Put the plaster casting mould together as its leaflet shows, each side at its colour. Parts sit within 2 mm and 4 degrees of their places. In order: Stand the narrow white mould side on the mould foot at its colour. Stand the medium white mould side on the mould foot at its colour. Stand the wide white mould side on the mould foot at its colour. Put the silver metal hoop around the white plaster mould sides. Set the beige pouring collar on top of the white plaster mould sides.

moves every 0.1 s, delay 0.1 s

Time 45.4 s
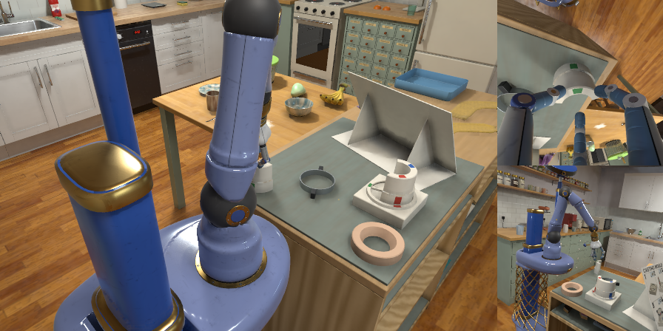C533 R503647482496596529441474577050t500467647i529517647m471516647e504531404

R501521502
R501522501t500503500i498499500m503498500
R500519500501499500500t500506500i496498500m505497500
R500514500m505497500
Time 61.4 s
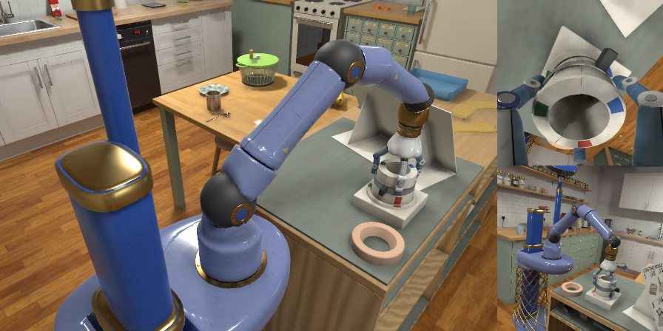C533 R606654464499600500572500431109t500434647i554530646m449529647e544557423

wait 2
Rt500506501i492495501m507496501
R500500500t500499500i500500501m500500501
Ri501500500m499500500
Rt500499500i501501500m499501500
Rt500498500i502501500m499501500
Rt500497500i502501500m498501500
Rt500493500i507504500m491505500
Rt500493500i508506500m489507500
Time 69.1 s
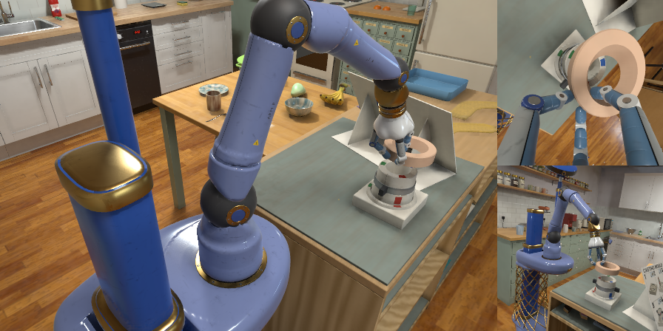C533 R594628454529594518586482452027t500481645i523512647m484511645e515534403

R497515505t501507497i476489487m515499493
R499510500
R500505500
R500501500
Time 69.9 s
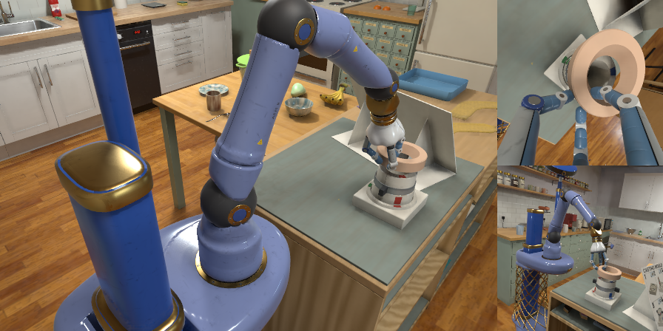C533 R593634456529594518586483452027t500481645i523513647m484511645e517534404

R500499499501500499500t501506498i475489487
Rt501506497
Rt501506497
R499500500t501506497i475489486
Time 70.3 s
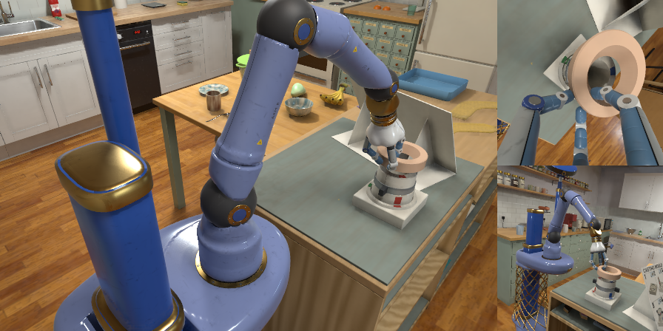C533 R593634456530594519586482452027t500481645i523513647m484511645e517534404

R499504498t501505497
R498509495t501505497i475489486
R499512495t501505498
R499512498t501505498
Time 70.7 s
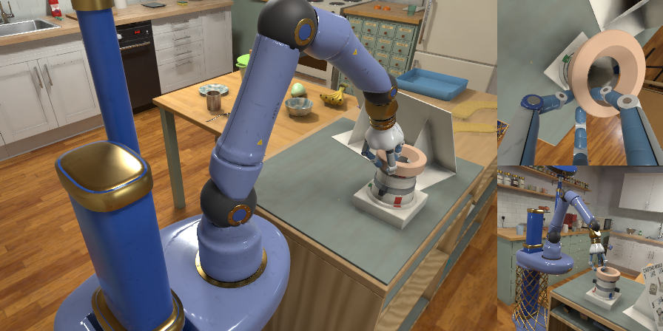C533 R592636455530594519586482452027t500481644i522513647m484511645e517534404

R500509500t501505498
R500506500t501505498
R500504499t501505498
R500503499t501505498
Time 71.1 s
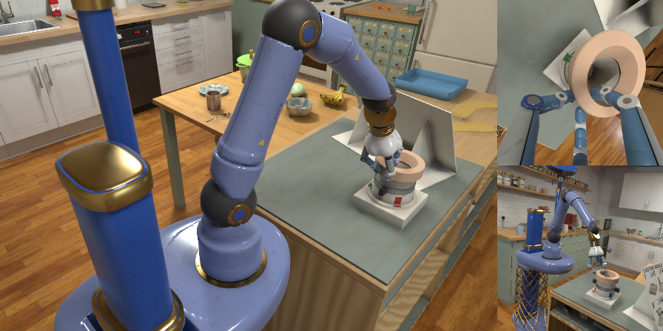C533 R592641455530594519586482452027t500481645i522513647m483511645e519535405

R500502500t501505498
R500502500t501505498
Rt501505498
Rt501506498
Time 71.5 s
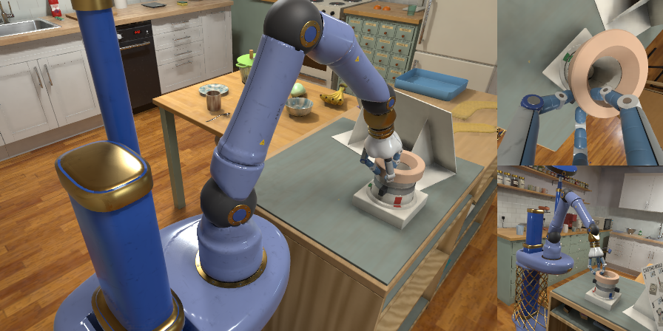C533 R593641455530593519586482452027t500481645i522513647m483511645e519535405

Rt501506498
Rt501506498
Rt501505498m516499493
Rt501505498
Rt501504498i481492491m511497495
Rt500501500i493497498m504500499
Rt500499500i501500500m499500500
Rt500499500i501501500m499501500
R500499500t500498500i501501500m498502500
Rt500497500i501501499m497502500
Rt500493500i504503499m493504500
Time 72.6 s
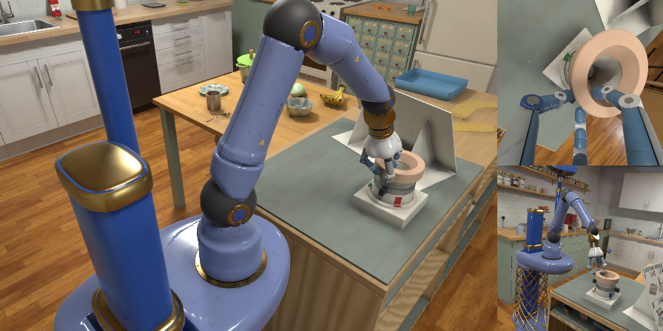C533 R592641455530593519586482452031t500479645i525514647m483511645e519535405

Rt500487501i509505499m488506501
Rt500488501i507504500
Ri504502500m492504501
hold
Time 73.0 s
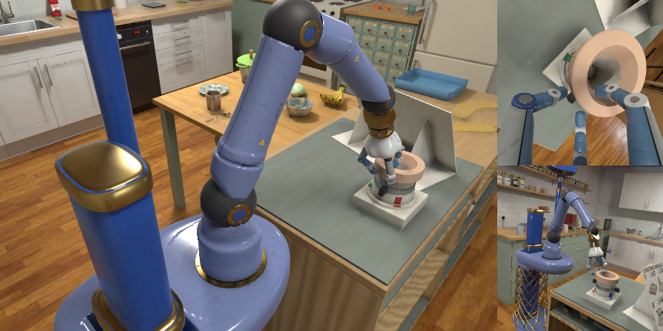C533 R593641455530593519586482452051t500468646i531518646m473516646e519535405

R500499500
R499490500
R498480498t500496500i502501500m497501500
R491469494t500491500i507504500m492504500
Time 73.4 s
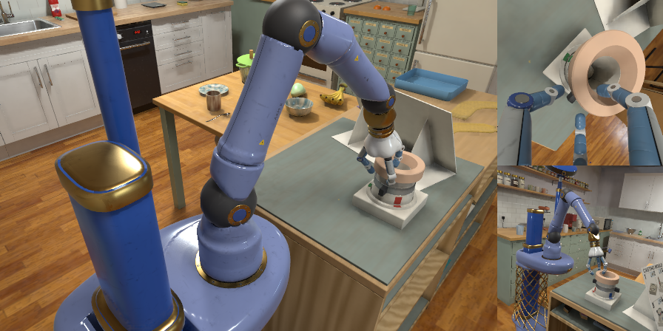C533 R592639455530593519586482452056t500464646i532519646m469518646e517534404

R482462489t500486500i511506500m488507500
R472461483499499502500
R466465479498499503500
R467471480498500503500
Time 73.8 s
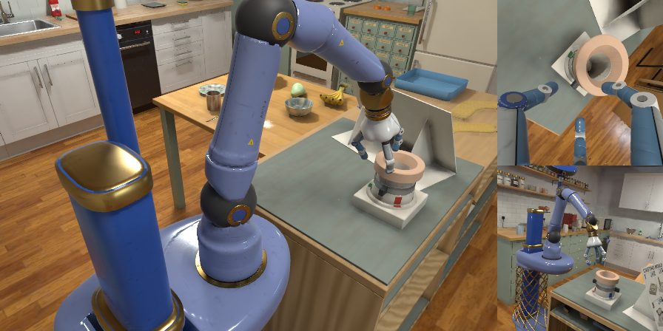C533 R584624449529594519586483453080t500451646i541524646m459524647e501530396

R472477482
R478483486m499500500
R484488490
R491494494
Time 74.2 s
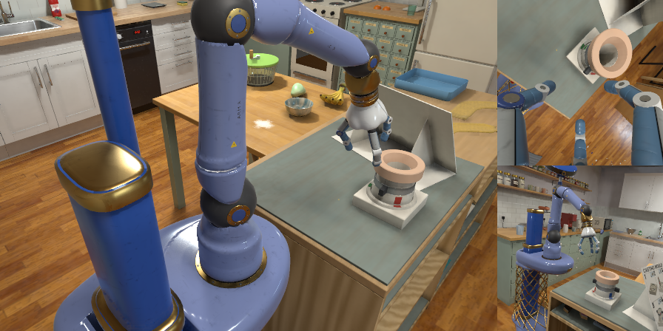C533 R573615442528594518586483453083t500450646i543525646m457525646e489529390

hold
hold
hold
hold
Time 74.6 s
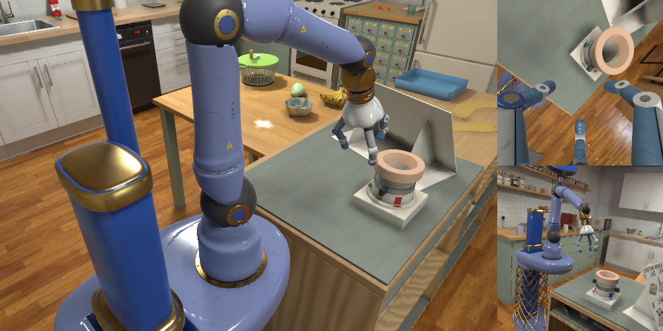C533 R571614441528595517587484453083t500450646i543525646m457525646e488529390

hold
hold
hold
hold
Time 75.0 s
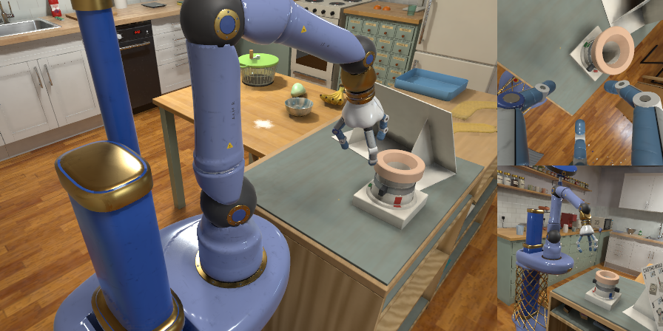C533 R571614441527595517587484453083t500450646i543525646m457525646e488529390

hold
hold
hold
hold
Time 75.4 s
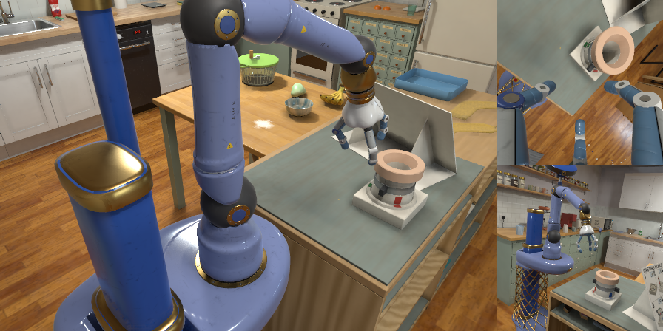C533 R571614441527595517587484453083t500450646i543525646m457525646e488529390

done
